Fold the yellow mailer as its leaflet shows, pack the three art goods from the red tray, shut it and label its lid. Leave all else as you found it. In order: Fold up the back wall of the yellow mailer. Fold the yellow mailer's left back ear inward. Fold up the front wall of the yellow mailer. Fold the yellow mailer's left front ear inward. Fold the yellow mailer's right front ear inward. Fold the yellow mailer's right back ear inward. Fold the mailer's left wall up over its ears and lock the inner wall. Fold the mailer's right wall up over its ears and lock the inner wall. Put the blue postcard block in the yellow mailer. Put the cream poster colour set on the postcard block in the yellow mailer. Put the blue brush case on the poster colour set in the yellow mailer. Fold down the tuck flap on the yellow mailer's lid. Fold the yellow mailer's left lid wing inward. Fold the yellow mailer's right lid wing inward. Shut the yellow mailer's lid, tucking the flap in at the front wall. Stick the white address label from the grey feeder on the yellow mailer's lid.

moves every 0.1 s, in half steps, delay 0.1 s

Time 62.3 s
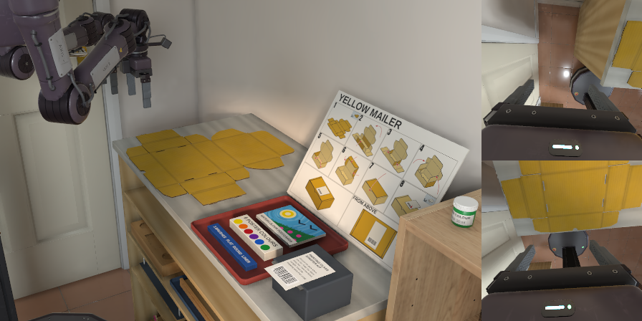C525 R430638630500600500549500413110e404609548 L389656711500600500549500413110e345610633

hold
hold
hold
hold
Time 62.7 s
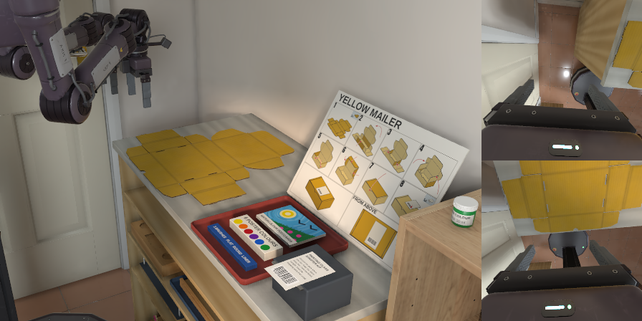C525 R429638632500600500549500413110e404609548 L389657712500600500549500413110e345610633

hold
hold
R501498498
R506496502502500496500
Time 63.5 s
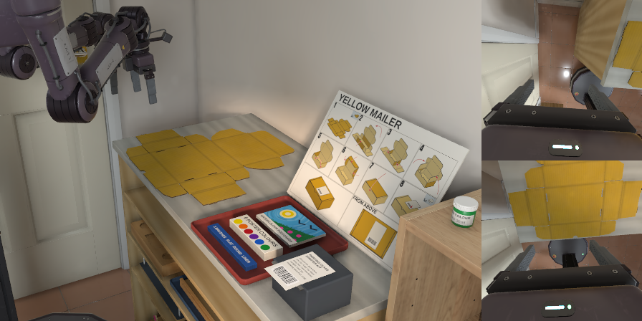C525 R434635635510599505550499414110e408608548 L389657712500600500549500413110e345610633

R559454541523492464500e556488499
R560446548527490461500e571482496
R559438552529488460500e580474496
R554432552531484461500
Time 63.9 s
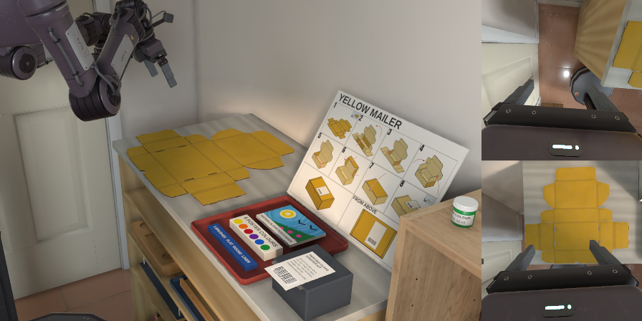C525 R447625645535591523556499417110e421606547 L389657712500600500549500413110e345610633

R547428549530480463500 L499498497
R537430541529476466500
R529438534525472471500e587440482
R521448524521470476500e588428480
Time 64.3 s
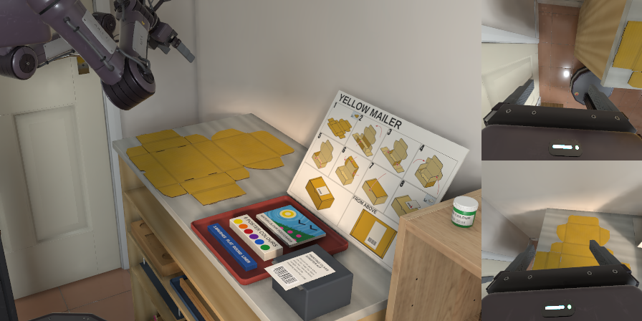C525 R457610655552570548568499427110e440596544 L389657712500600500549500413110e345610633

R519460508514470482500e582422475
R519474490507472488500e573418469
R524486473500474496500e564414466
R529496456491480501500e556412463
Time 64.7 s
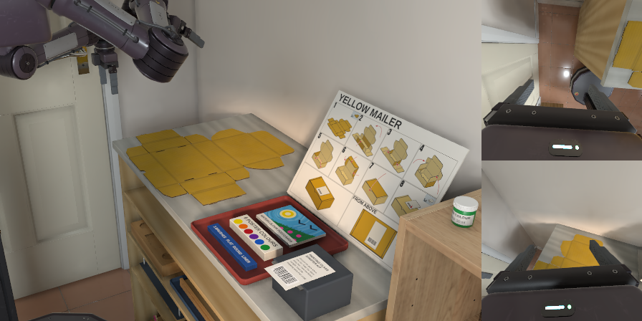C525 R462603656548559565582495444110e459579538 L389657712500600500549500413110e345610633

R533504440488486504500e543412457
R538508427484494507500e533414455
R543508416480500511500e524418458
R545506410478506512500e518422460
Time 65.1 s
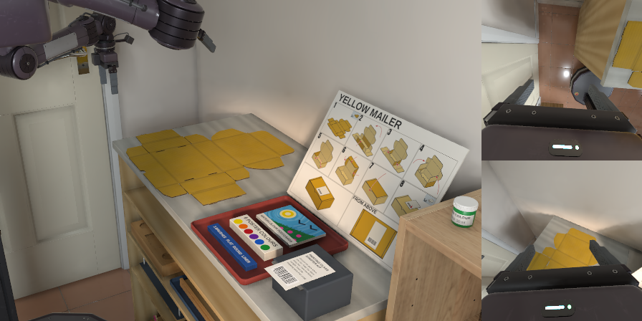C525 R471604640539569561587493451110e470555525 L389656712500600500549500413110e345610633

R542504409478510512500e511432461
R538502412480514511500e504446465
R531498418485516511500e499452465
R526496426487514512500e495460470
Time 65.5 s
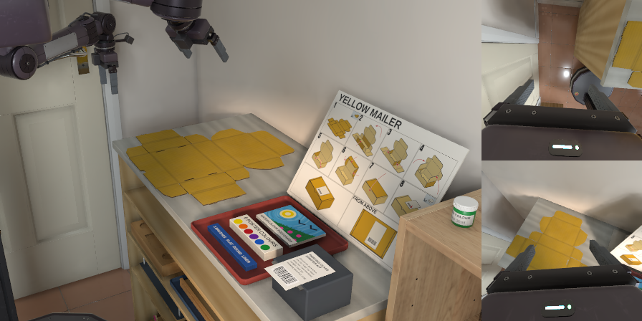C525 R479605623538579548583494445110e471545518 L389657712500600500549500413110e345610633

R521496439487514510500e497470481
R513496453491512507500e496478488
R507496468494508504500e500484489
R503498482
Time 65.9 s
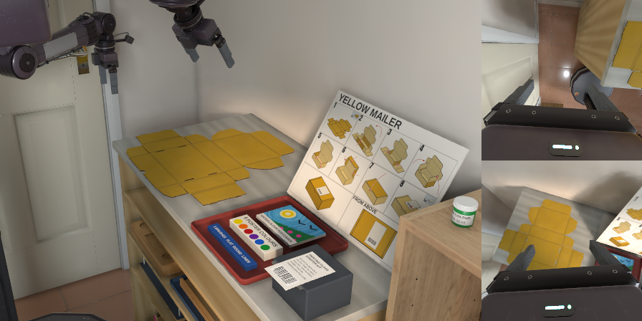C525 R483604611536585538578495438110e470537512 L389656712500600500549500413110e345610633

hold
R498498499498500499500
R498498499
hold
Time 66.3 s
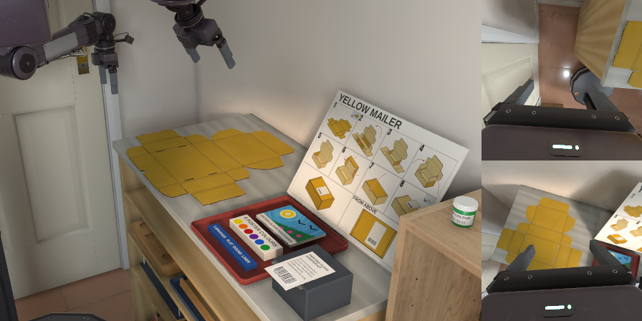C525 R484604609536586536577494437110e470536511 L389656712500600500549500413110e345610633

hold
hold
R496498498
R494496498
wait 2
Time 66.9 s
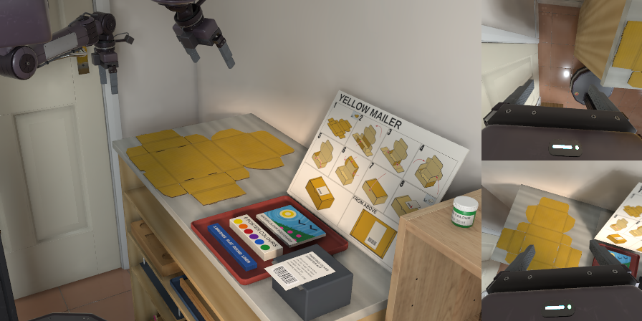C525 R483604609536586536578494437110e470536511 L389656712500600500549500413110e345610633

hold
L500498500
L508496501503504499500
L519492501505510498500
L532488502508514497500
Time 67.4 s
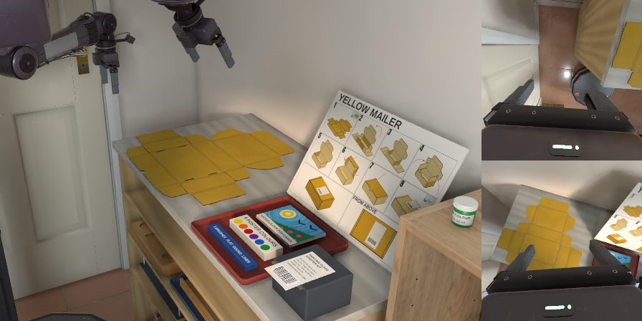C525 R483604609536586536577494437110e470536511 L391656712501600502546501411110e345610633

L546482504510520496500
L559478505512526496500
L570474503515532495500
L582470495518538492500
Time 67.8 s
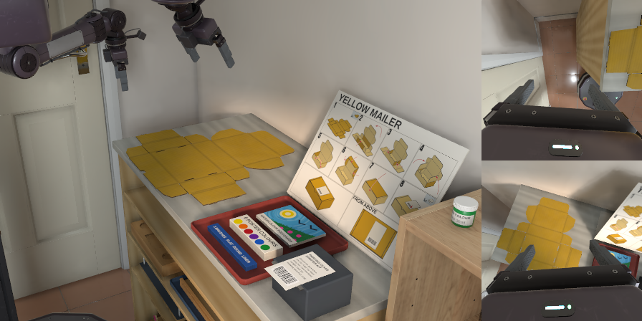C525 R483604609536586536577494437110e470536511 L402652713504600509532507405110e346610636

L593466488521542491500
L601460481521546491500
L607458470523552492500
L614454458526554489500
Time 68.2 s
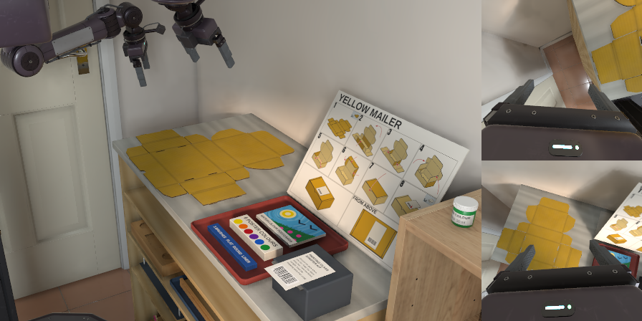C525 R483604609536586536578494437110e470536511 L424645710515597521499521402110e347610640

L621450446527556487500
L624442434528556485500
L625430426527552481500
L627414418526546474500e529482555
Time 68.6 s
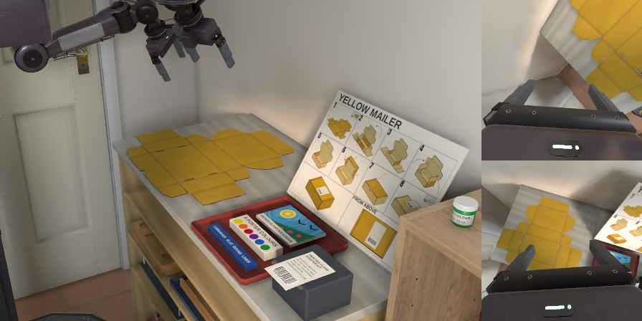C525 R483604609536586536577494437110e470536511 L454631695538587531461546420110e351607650

L622396412523538466500e535472568
L612380410517530459500e537462578
L594378413507522455500e538452582
L570390418497516460500e537446580
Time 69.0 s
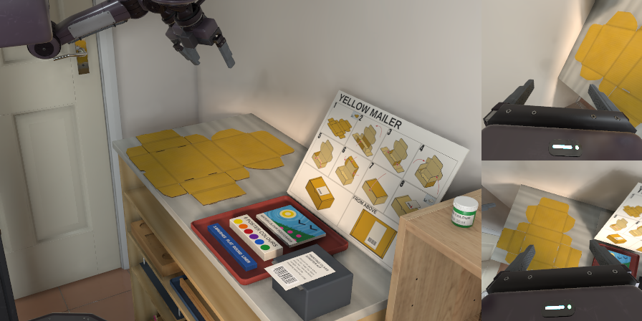C525 R483604609536586536577494437110e470536511 L477610677564571530458565437110e356602662

L545406426488514465500e532440576
L527424433483512472500e524436573
L512442440482510480500e520430567
R498498499 L499460450479508487500e516426563
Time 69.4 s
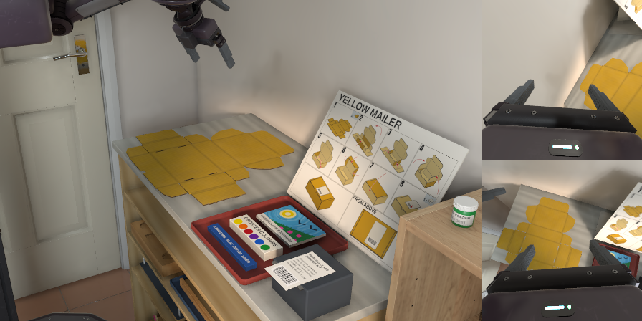C525 R483604609536586536578494437110e470536511 L486592661581555518468569435110e363589679

L487480464476504495500e508426559
L475496477476500501500e502426553
L465506490476498505500e495426543
L458514502476494512500e490426541
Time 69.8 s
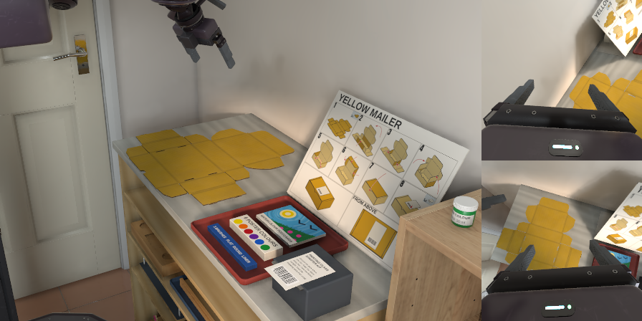C525 R483604609536586536577494437110e470536511 L483589654583555508468558425110e364573692

L453520515476488516500e489428537
L448524526476484516500e482436529
L445528534477480519500e476444527
L441526539477476519500e477446519
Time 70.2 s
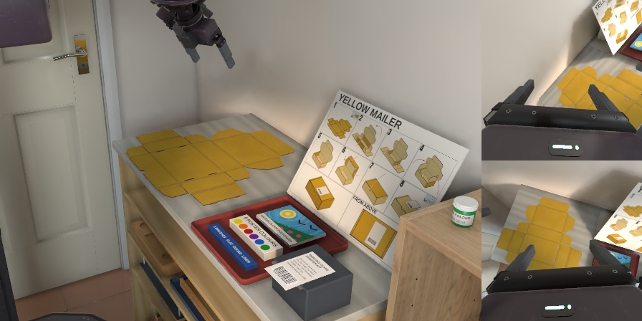C525 R483604609536586536578494437110e470536511 L473594659575566505471540413110e360558701

L440524540480472518500e478446517
L440522540480472518500e478454511
L443518539481472516500e475464509
L445516538483472515500e478468506
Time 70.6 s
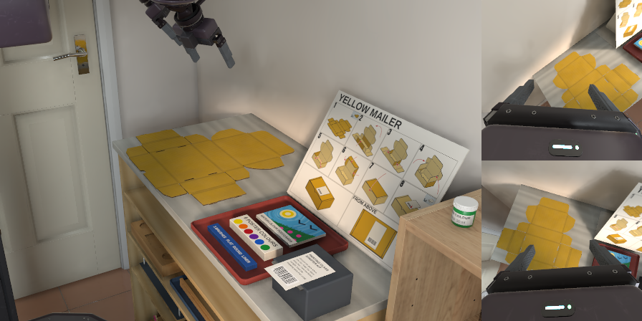C525 R483604609536586536578494437110e470536511 L460600668564576508486522403110e354546705

L448514533486474514500e481472505
L454512529487476512500e481476505
L460508525487478510500e484482502
L466506519491480507500e488488502
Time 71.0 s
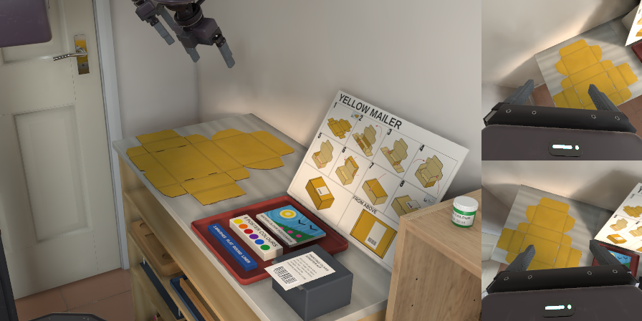C525 R483604609536586536577494437110e470536511 L449603676555583511504510401110e348540706

L473506513493484506500e496488500
L481502510496490505500e497492503
L487500505498494504500e502494501
hold
